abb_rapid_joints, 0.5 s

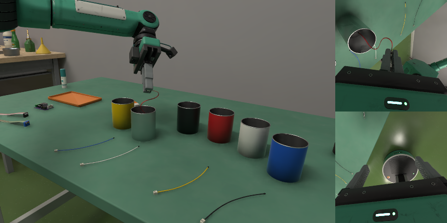R joints 112 10 -91 80 -69 97 -109, 576 46 222, 0 0 -100, 0 -100 0, 110. L joints 31 110 -41 83 149 -98 -4, 365 632 155, 1 -69 -72, 25 -70 67, 5. Torso joints 491. Camera 330 17 302, 13 93 -33, 99 -13 3
T_ROB_R: MoveAbsJ [112.2,9.7,-90.6,79.9,-68.9,96.8,-108.7], vmax, fine, tool0;
T_ROB_R: g_MoveTo 110.0;
T_ROB_L: MoveAbsJ [31.1,109.7,-41.5,83.0,149.2,-98.3,-4.3], vmax, fine, tool0;
T_ROB_L: g_MoveTo 4.9;
Set_torso [490.8];

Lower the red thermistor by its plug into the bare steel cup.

T_ROB_L: MoveAbsJ [32.0,108.7,-49.4,81.5,150.2,-96.2,-10.9], vmax, fine, tool0;
T_ROB_L: g_MoveTo 0.0;
